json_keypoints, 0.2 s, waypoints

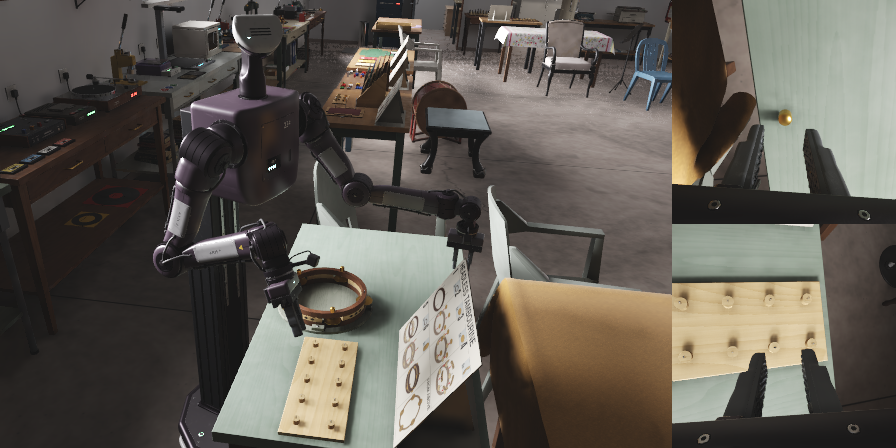R 398 -324 196, 46 -13 -88, 32 -90 30, 28. L 595 378 60, 0 0 -100, -99 -17 0, 32. Base. Camera 919 -1183 973, -40 80 -45, 88 47 3
{"right": {"points": [342.5, -307.8, 301.0, 390.2, -302.5, 188.4, 405.3, -345.4, 203.0]}, "left": {"points": [594.7, 378.0, 180.3, 568.9, 373.6, 60.4, 620.2, 382.5, 60.3]}, "base": [0.0, 0.0, 0.000]}

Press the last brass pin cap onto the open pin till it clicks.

{"right": {"points": [342.5, -307.6, 301.0, 390.2, -302.3, 188.5, 405.3, -345.2, 203.0]}, "left": {"points": [594.5, 377.5, 169.9, 568.7, 373.1, 49.9, 620.0, 382.0, 49.8]}, "base": [-0.2, 0.2, 0.000]}
